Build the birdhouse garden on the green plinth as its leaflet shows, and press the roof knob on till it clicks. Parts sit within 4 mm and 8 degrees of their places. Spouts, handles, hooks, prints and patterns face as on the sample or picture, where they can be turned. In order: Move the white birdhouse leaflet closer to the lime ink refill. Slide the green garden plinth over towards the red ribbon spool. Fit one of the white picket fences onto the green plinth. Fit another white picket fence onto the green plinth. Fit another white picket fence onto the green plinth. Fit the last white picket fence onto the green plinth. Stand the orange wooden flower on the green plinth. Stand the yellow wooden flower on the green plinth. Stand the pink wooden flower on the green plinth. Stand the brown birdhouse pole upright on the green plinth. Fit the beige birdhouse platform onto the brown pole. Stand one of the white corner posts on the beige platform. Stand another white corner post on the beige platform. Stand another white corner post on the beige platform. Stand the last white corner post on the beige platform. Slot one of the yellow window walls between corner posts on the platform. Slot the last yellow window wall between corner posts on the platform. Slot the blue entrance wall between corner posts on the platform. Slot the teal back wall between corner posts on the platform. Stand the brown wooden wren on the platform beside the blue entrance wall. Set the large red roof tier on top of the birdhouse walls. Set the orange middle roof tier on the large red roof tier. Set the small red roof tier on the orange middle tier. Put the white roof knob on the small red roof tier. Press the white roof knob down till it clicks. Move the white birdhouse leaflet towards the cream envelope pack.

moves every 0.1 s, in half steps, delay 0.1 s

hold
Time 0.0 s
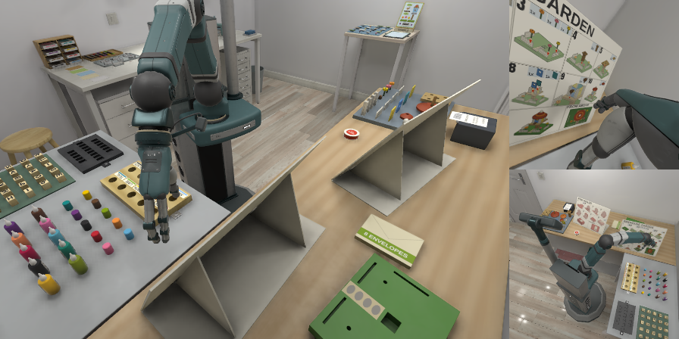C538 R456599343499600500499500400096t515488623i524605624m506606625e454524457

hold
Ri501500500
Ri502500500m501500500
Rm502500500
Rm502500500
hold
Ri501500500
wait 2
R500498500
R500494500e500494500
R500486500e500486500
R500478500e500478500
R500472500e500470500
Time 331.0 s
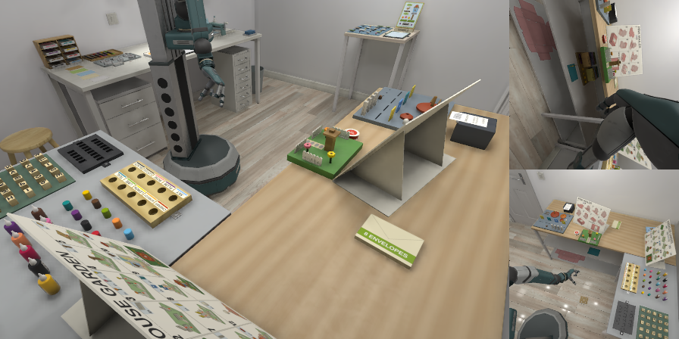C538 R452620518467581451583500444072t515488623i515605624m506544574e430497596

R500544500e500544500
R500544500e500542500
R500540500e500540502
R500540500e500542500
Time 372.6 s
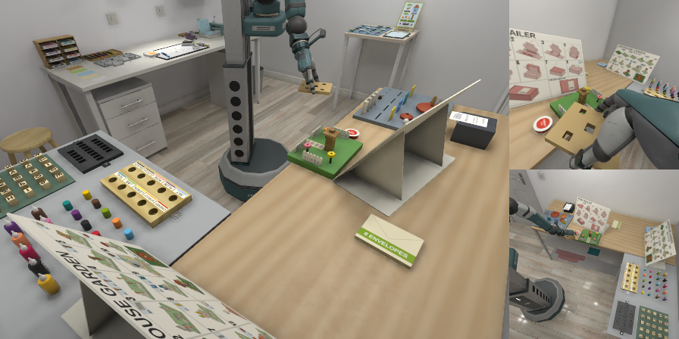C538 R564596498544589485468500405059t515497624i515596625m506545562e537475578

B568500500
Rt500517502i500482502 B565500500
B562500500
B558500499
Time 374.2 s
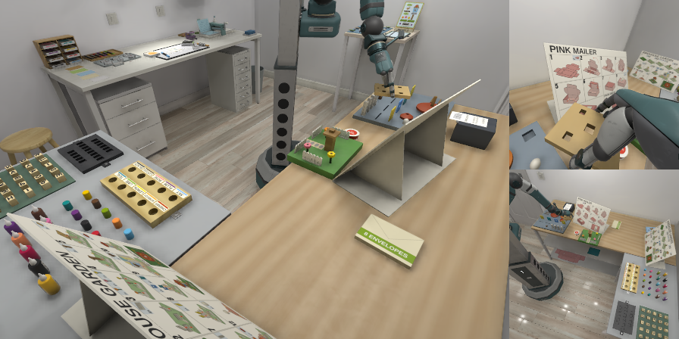C538 R623595488544589485468500405059t515496624i515595626m506545562e597475568

R465492472500508500500
R444490457500512500500
R428490448500514500500
R416492442500516500500
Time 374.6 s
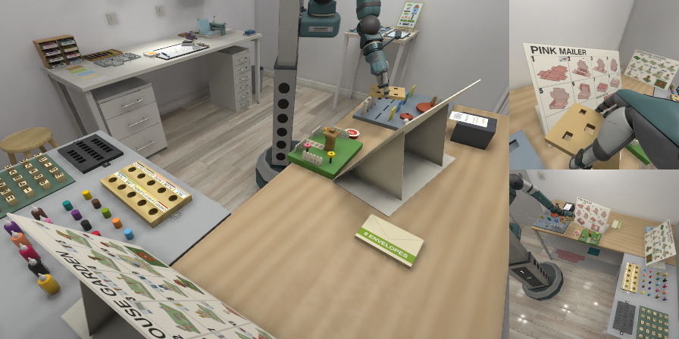C538 R613594480543589482460500408059t515496624i515595626m506545562e592476566

R409494437500518500500
R405502436499518502500
R403508436497516501500
R402514438497516501500
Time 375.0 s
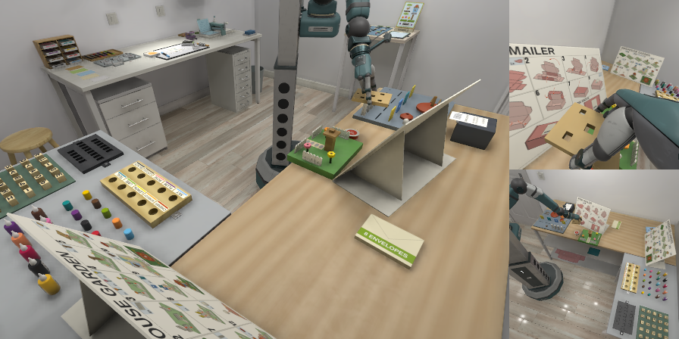C538 R594594466540589477449500414059t515496624i515595626m506545562e584481561

R404518440500516500500
R404522440500516500500
R405526443497514501500
R414528447497512501500
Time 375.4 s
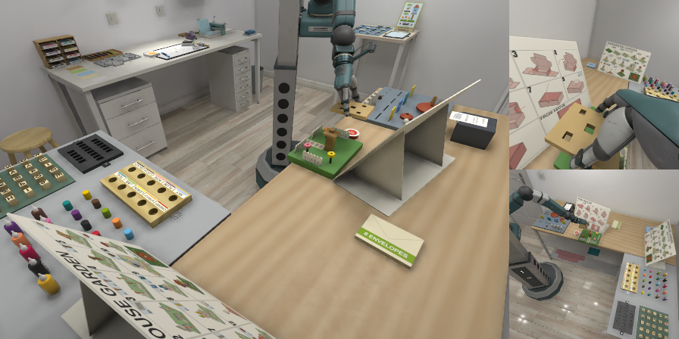C538 R575599453537589472440500420059t515496624i515595626m506545562e576492555

R427528458499510502500
R450526472500506500500
R471520487498504499500
R485514493
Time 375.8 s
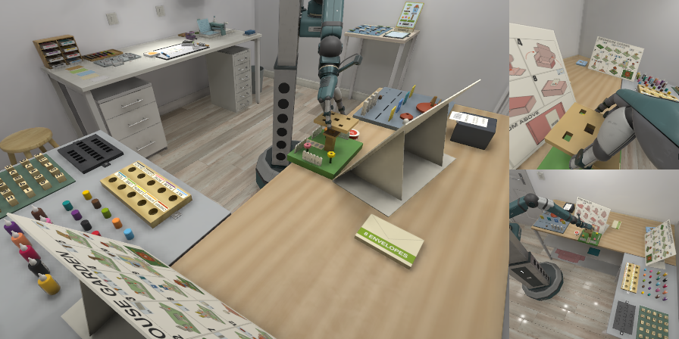C538 R564604446535589470436500423059t515496624i515595626m506545562e571501552

R490506497
R494502500500500500500
R497500501
hold
